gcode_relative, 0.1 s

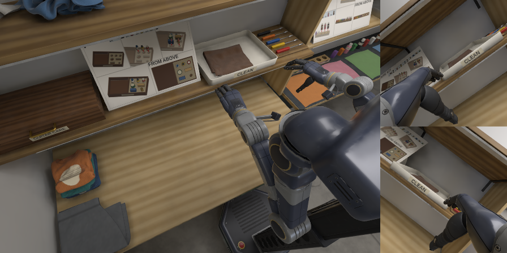R 405 -158 431, 54 14 -83, 82 14 56, 96, tips 15 -12 123, 21 104 125, 4 106 125, -12 107 121, -27 102 104. L 406 164 431, 55 -12 -83, -82 11 -56, 96, tips 15 12 123, 21 -106 124, 4 -106 125, -13 -107 121, -28 -104 102. Base. Camera -13 519 1063, 50 -22 -84, -42 -91 -1

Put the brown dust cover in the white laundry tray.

T1 G91 G1 X0.1 Y-0.6 Z-1.3
T2 G91 G1 X-0.5 Y0.8 Z-1.6
